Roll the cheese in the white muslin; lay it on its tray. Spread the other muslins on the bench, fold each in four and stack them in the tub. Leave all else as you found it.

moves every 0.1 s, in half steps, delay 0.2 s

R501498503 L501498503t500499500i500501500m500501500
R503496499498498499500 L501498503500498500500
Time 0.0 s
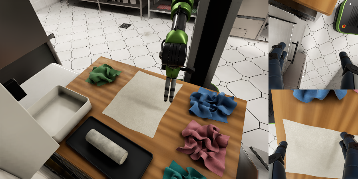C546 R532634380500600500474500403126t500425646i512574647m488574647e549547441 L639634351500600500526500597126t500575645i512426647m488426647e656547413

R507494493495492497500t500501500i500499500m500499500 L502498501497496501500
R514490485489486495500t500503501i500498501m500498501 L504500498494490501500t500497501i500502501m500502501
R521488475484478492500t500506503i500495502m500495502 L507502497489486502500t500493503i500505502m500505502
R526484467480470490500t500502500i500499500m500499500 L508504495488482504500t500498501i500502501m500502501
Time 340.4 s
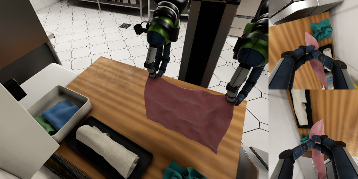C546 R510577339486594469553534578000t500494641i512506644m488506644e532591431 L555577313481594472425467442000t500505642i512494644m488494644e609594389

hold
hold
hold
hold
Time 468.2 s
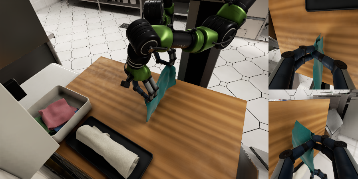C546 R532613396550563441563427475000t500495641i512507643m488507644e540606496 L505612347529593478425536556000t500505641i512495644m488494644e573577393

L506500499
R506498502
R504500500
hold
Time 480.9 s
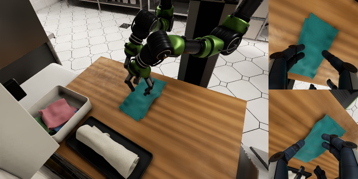C546 R495627403509599486597494525041t500470646i512528646m488529647e537607488 L498627371495600498403496524041t500530645i512471647m488471647e591595408

R482502462504454505500 L552502515509466501500
R482502462504456505500 L553504513507466500500
R484504466503458502500 L550504511507468500500
R486504470503466502500 L542504508506474499500
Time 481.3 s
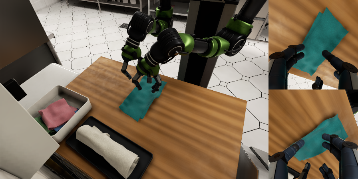C546 R492627397509599490587497549043t500469646i512529646m488529647e535607483 L506627374494600501400494505043t500530645i512471647m488471647e599599412

R491502480502474501500 L530502505504480500500
R496500488 L518502505
L509500504500494500500
hold
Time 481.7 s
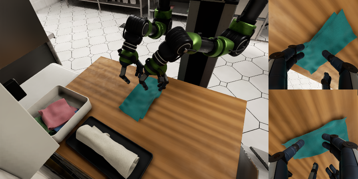C546 R489628392509599495576497565043t500469646i512529646m488529647e533607478 L513628375494600503401494490043t500530645i512471647m488471647e605602415

hold
hold
hold
R503500499 L503500499
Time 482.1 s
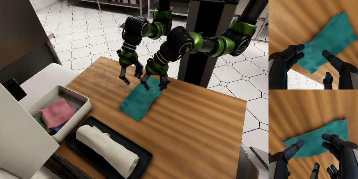C546 R489628391509599495573497568043t500469646i512529646m488529647e532607477 L514628375494600503401494487043t500530645i512471647m488471647e606602415

B500499500
R506498499 L507498497 B500498500
R508498498 L508498498 B500497500
R509498497 L509498497 B500496500
R512498496 L509500497 B500495500
R512498496 L512500496 B500495500
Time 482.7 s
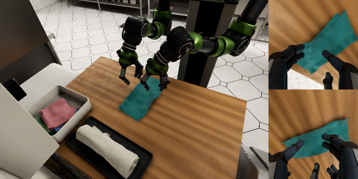C546 R489628391509599495574497568043t500469646i512529646m488529647e532607477 L514628375494600503401494487043t500530645i512471647m488471647e606602416

R513498494 L513498494 B500495500
R514498493 L517498492 B500494500
R517498492 L518498490 B500493500
R520500491 L520498491 B500492500
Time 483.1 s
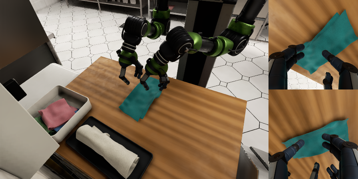C546 R489628391509599495573497568043t500469646i512529646m488529647e530607478 L513628376494600503401494487043t500530645i512471647m488471647e605603417

R520500491 L520498491 B500492500
R521500490 L523498491 B500491500
R524498489 L524500489 B500490500
R525498487 L525500487 B500489500
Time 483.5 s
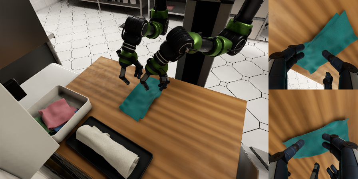C546 R489628391509599495574497568043t500469646i512529646m488529647e528607479 L513628375494600503401494487043t500530645i512471647m488471647e604603418

R525498487 L525500487 B500489500
R528498487 L526498486 B500489499
R530498486 L529498485 B500488499
R531498484 L531498484 B500487500
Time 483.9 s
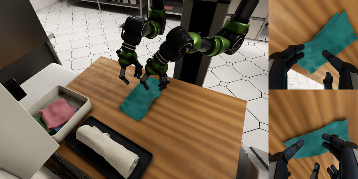C546 R488628392509599495574497568043t500469646i512529646m488529647e524607481 L513628376494600503401494487043t500530645i512471647m488471647e602604421

R531498484 L533500486 B500487500
R532500483 L534500484 B500487500
R534500484 L534498484 B500486500
R535500482 L535498482 B500485500
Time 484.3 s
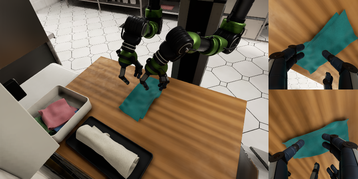C546 R488628392509599495574497568043t500469646i512529646m488529647e520607482 L513628376494600503401494487043t500530645i512471647m488471647e600604423

R535498482 L535498482 B500485500
R536498481 L535500482 B500484500
R537498479 L537500479 B500484500
R539498480 L539500480 B500484500
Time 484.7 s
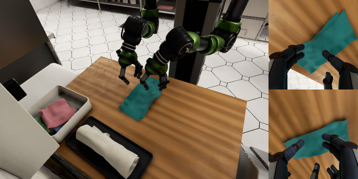C546 R488628392509599495574497568043t500469646i512529646m488529647e515606484 L513628376493600503401494487043t500530645i512471647m488471647e597605427

R540498478 L540498478 B500484500
R542500479 L540498478 B500483500
R542500479 L540498478 B500482500
R542500479 L542500479 B500482499
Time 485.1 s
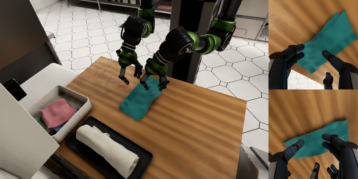C546 R489628392509599495574497568043t500469646i512529646m488529647e509606485 L513628376493600503401494487043t500530645i512471647m488471647e594605430

R540498478 L542500479 B500482499
R541498477 L542498479 B500482500
R543498478 L543498478 B500482500
R544498476 L544498476 B500482500
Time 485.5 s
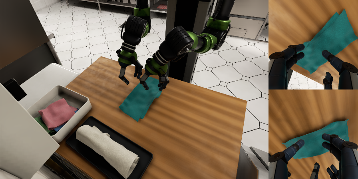C546 R488628392509599495574497567043t500469646i512529646m488529647e504606486 L513628376493600503401494487043t500530645i512471647m488471647e589605434

R543498478 L544498476 B500482500
R544498476 L544500476 B500481500
R545498479 L543500478 B500481500
R543500478 L543500478 B500481500
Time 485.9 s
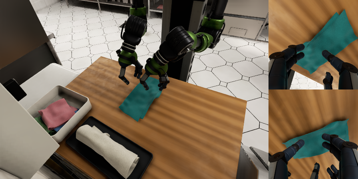C546 R488628392509599495574497567043t500469646i512529646m488529647e498605486 L513628376493600503401494487043t500530645i512471647m488471647e585606438

R543498478 L543498478 B500482500
R544498476 L546498477 B500482500
R546498477 L544498476 B500482500
R544498476 L544498476 B500481500
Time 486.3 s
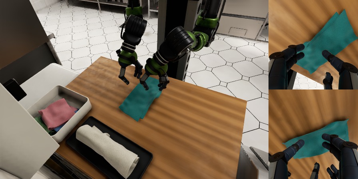C546 R488628392509599495574497567043t500469646i512529646m488529647e493604487 L513628376493600503401494487043t500530645i512471647m488471647e580606442

R543500478 L543498478 B500481499
R542500479 L542498479 B500482499
R542498479 L540498478 B500482500
R542498479 L542500479 B500482500
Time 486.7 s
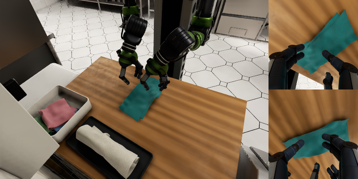C546 R489628392509599495574497567043t500469646i512529646m488529647e488603487 L513628375493600504401494487043t500530645i512471647m488471647e574606445

R543498478 L543500478 B500482500
R540498478 L540498478 B500483500
R540500478 L540498478 B500483500
R539498480 L539498480 B500484500
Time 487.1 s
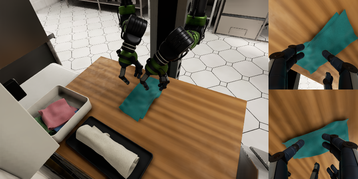C546 R489628392509599495574497567043t500469646i512529646m488529647e484602487 L513628376493600503401494487043t500530645i512471647m488471647e569606448

R537498479 L538498482 B500484500
R538498482 L536498481 B500484500
R536498481 L536500481 B500484500
R535498482 L535500482 B500485500
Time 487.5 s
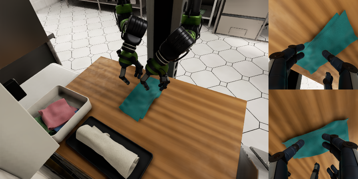C546 R489628391509599495574497567043t500469646i512529646m488529647e480601486 L513628375493600503401494487043t500530645i512471647m488471647e563606451

R534498484 L534500484 B500485500
R534498484 L534498484 B500486499
R531500484 L532498483 B500486499
R531500484 L530498483 B500487500
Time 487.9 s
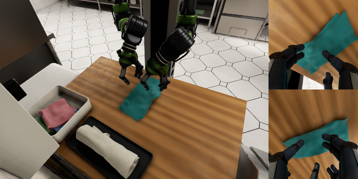C546 R489628391509599495574497567043t500469646i512529646m488529647e477599486 L514628375493600503401494487043t500530645i512471647m488471647e558606452

R530498483 L529498485 B500487500
R528498487 L528498487 B500488500
R525498487 L528498487 B500489500
R525498487 L525498487 B500490500
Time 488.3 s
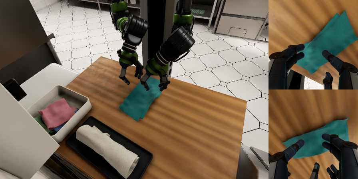C546 R489628391509599495574497567043t500469646i512529646m488529647e474597486 L514628375493600503401494488043t500530645i512471647m488471647e554605454

R525498487 L524498489 B500490500
R524498489 L524498489 B500490500
R521498490 L521498490 B500491500
R519498493 L520498491 B500492500
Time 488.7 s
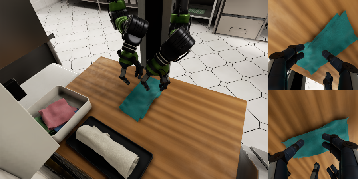C546 R489628391509599495574497567043t500469646i512529646m488529647e472596485 L514628375493600503401494488043t500530645i512471647m488471647e551605454

R517500492 L517498492 B500492500
R516498494 L517498492 B500493500
R513498494 L513498494 B500494500
R512498496 L512498496 B500495500
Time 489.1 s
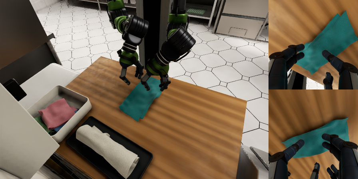C546 R490628391509599495574497567043t500469646i512529646m488529647e471595485 L514628375493600503401494488043t500530645i512471647m488471647e548605455

R512498496 L512498496 B500495500
R509498497 L509498497 B500496500
R508498498 L508498498 B500496500
R506498499 L506498499
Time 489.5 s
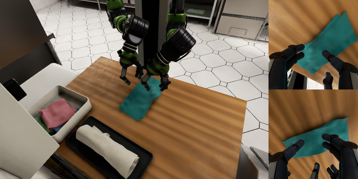C546 R490628391509599495574497567043t500469646i512529646m488529647e470594485 L514628375493600503401494487043t500530645i512471647m488471647e547605455

R504498500 B500498500
L502498501
hold
hold
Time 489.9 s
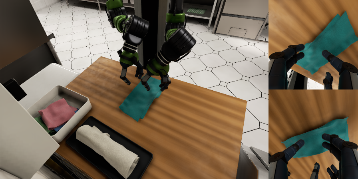C546 R490628391509599495574497567043t500469646i512529646m488529647e469593485 L514628375494600503401494488043t500530645i512471647m488471647e546605455

R501498503500498500500i500501500m500501500 L500498504500494500500t500501500i500499500m500499500
R500500504501494498500t500499500 L498500506503488499500
R500502504501488498500 L497502508506478499500
R501506506499484497500 L496506509507470497500
R502510504499482497500 L496510509507464497500
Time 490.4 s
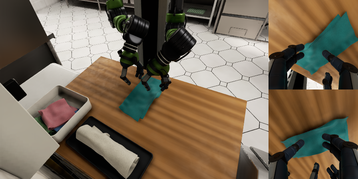C546 R490628391509599495573497568044t500469646i512530646m488530647e469593485 L515628375493600504401494485044t500531645i512470647m488470647e546605456

R504514505499482497500i500501500m500501500 L495514511508458495500t500501500i500499500m500499500
R505518503500480496500 L495516511508456495500
R505520503499480497500 L494520510506454494500
R504522500499482497500 L494522510505454496500
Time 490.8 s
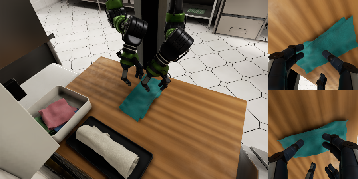C546 R491630391511599496567496574045t500469646i512530646m488530647e468594486 L514630376494600507405496468045t500531645i512470647m488470647e546605458

R504524500498482499500 L492524509502454497500
R504528500498482499500 L492530509502454497500
R506534502497484501500 L490534508502454497500
R506538499497486501500 L490538508502456497500
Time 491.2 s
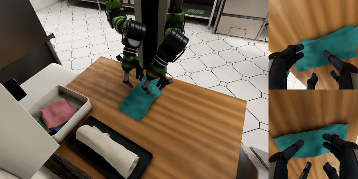C546 R492633391512599497559495581045t500469646i512531646m488531647e468595487 L513633377494599509416500446046t500532645i512469647m488469647e546606462

R506540499497488501500 L490538508500460496500
R506534499498490499500 L491534506500466496500
R504528500498492499500 L491528506499474497500
R503520502 L494520506
